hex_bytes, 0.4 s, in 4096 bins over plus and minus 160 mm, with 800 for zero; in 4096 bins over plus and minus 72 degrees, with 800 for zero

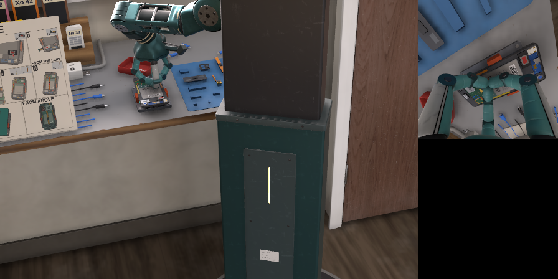R -199 948 1721, 0 100 0, -72 0 -69, 2, tips 0 -9 137, 8 5 136, -8 5 136. Base. Camera 979, -3 55 83, 100 5 0

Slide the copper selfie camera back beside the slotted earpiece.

7FF80380B800800800F0C8007CC80983982980A7C882980C800800800
